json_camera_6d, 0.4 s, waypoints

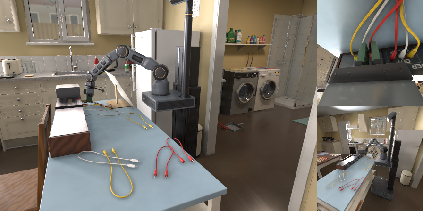R -561 -39 1611, -16 96 22, 40 26 -88, 10. Base. Camera 472, 1 -96 -28
{"arm": {"position": [-0.561, -0.039, 1.611], "rotation": [0.902, 0.053, 0.428, 0.401, 0.262, -0.878], "gripper": 0.010}, "base": [0.000, 0.000, 0.000]}

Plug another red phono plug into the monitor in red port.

{"arm": {"position": [-0.569, -0.038, 1.607], "rotation": [0.902, 0.053, 0.429, 0.402, 0.262, -0.878], "gripper": 0.000}, "base": [0.000, 0.000, 0.000]}
